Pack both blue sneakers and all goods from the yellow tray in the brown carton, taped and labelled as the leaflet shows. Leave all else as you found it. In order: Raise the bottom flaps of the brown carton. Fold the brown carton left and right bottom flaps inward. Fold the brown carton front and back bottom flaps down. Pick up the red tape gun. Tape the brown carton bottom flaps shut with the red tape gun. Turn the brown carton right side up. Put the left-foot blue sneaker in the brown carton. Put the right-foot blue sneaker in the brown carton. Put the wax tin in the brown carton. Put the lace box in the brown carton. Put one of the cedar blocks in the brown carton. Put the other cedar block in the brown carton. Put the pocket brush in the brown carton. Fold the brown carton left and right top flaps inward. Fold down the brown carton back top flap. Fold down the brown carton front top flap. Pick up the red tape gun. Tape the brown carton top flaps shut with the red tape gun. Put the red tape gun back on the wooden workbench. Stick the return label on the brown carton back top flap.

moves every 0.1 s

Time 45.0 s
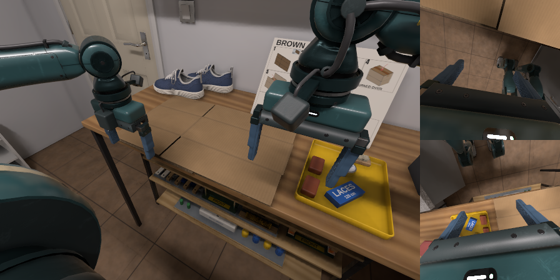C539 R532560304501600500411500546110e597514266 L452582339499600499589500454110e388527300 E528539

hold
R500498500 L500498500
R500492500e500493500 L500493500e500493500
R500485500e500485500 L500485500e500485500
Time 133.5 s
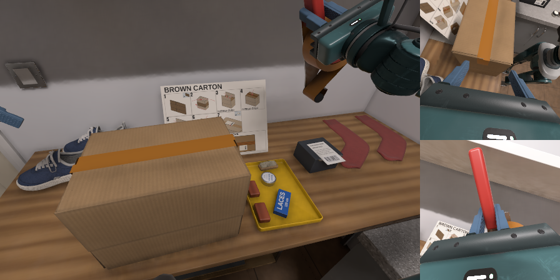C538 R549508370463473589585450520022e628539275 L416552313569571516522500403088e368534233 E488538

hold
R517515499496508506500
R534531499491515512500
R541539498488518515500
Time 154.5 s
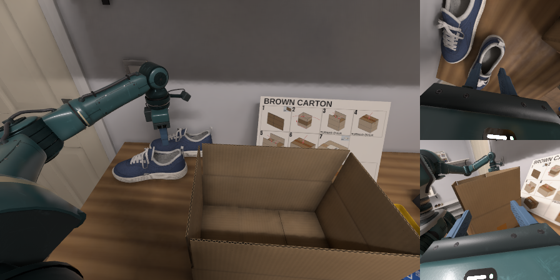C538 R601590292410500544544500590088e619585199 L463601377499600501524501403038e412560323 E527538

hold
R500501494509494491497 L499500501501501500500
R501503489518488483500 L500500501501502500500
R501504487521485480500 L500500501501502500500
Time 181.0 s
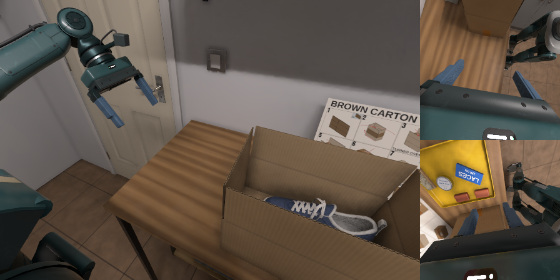C538 R617597263482598509455500411056e628551183 L457563355551582474455500411109e392541307 E527538

B484474559
B486478550
B490484538
B494490525
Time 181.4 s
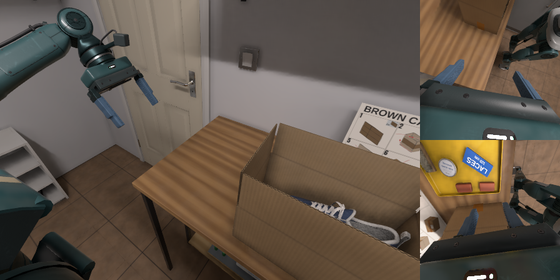C538 R617597263482598510455500411056e628552183 L457563355551582475455500410109e391541308 E527538

B497496511
hold
hold
hold
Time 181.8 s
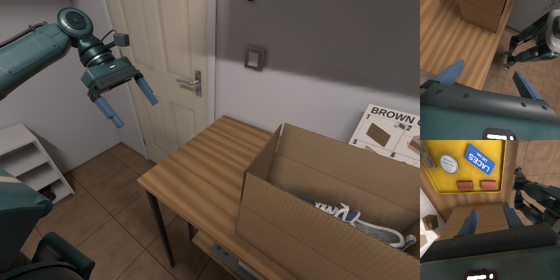C538 R617597263482598509455500411056e628551183 L457563355551582474455500411109e392541307 E527538

hold
hold
R523513508496491502506
R546526516493482503513
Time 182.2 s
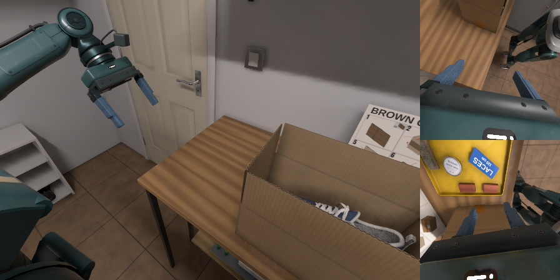C538 R624600265479598504463496407065e628556186 L457563355551582474455500411109e392541308 E527538

R555534522494477503500
R556534521498475501506
R556533521504475499500
R553531521508477498500
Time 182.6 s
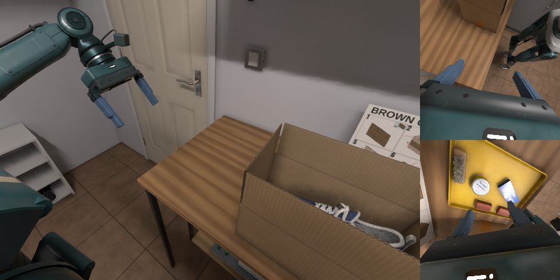C538 R647614274477597497497496400075e628569206 L457563355551582474455500411109e392541307 E527538

R534520514506485498500
R513508505503494498500
hold
hold
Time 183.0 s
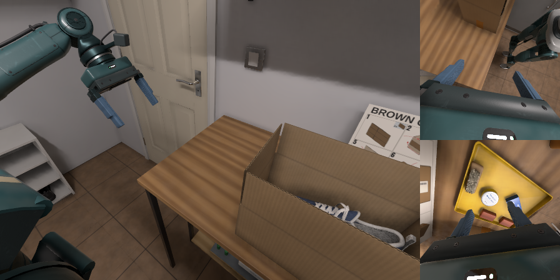C538 R652618277479598499507500400075e627570212 L457563355551582474455500411109e392541307 E527538

hold
hold
R501500501
hold
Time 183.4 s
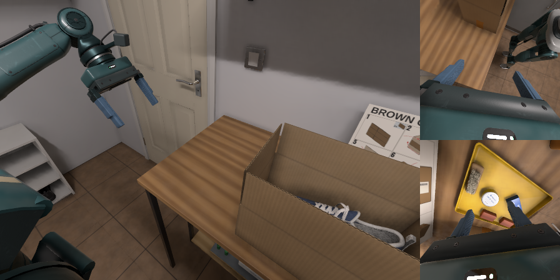C538 R653618277479598499507500400075e627570212 L457563355551582474455500411109e392541307 E527538

hold
hold
Re502494498
Re505487496
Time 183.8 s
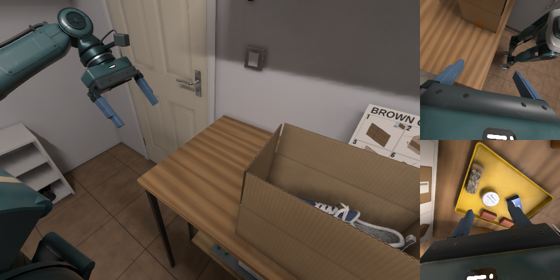C538 R653618277479598499507500400075e628569212 L457563355551582474455500411109e391541307 E527538

Re506483496
Re505483495
Re505484497
R500500500e504485498
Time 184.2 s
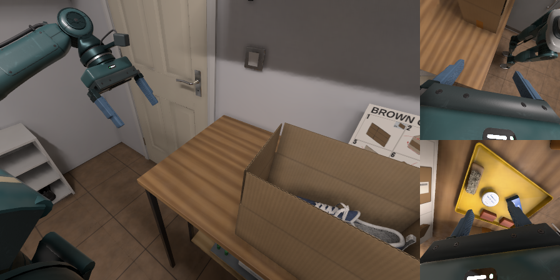C538 R653618277479598499507500400075e630562210 L457563355551582474455500411109e391541307 E527538

Re504484499
R500500500e503484498
Re503486500
Re502485499
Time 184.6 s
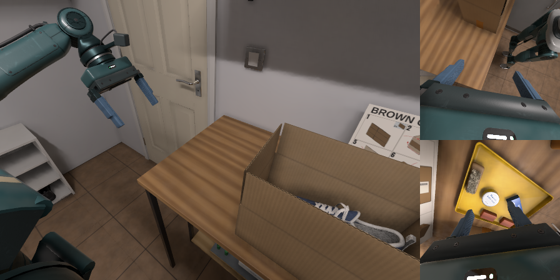C538 R653618277480598499507500400075e631556210 L457563355551582474455500411109e391541307 E527538

R500501500e502485500
Re502486502
Re501487501
Re501487502
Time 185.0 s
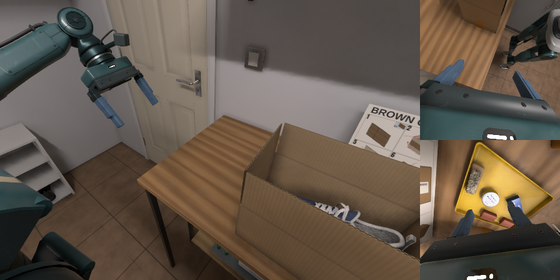C538 R653618277480598499507500400075e632550210 L457563355551582474455500411109e391541307 E527538

R499500500e501487502
R499500500500501501500e501488503
Re500493501
hold
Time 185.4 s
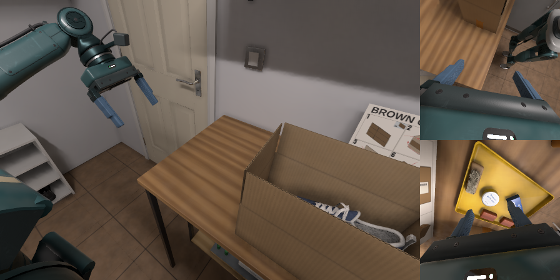C538 R653618277479598499506500400075e632545211 L457563355551582474455500411109e392541307 E527538

hold
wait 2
E489501
E463503
E429506
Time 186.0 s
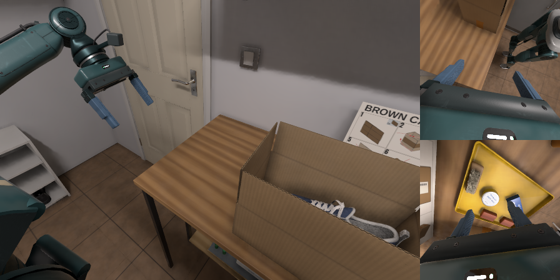C538 R650618284479598498511500401075e633545217 L451563353552582477459500409109e388541302 E524538

E397508
E375510
E368510
E378510
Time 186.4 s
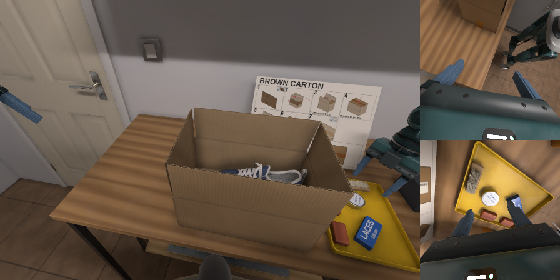C540 R608617347483598488555500417075e624544280 L400562316557582503506500400109e367540242 E497540

E403508
E439505
hold
hold
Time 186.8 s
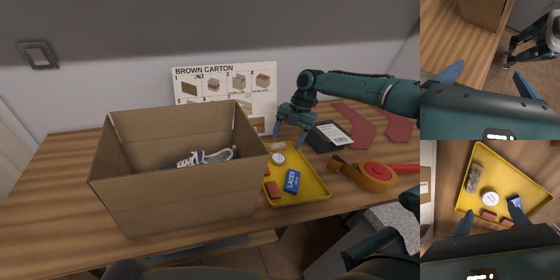C542 R564616375487598483580500440075e600544317 L377562278553582522539500408109e370540197 E478542

hold
hold
hold
hold
R497516497
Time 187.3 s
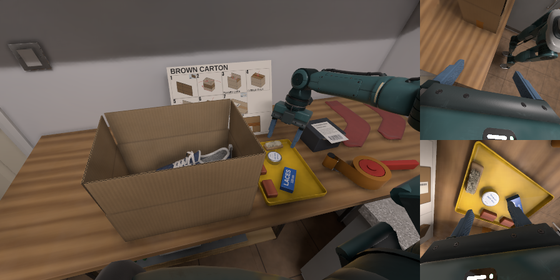C542 R562617376487598483580500441075e599544319 L376562276553582523540500408109e371540196 E477542

R494532495
R493536494
R495531495
R496527495501500500500
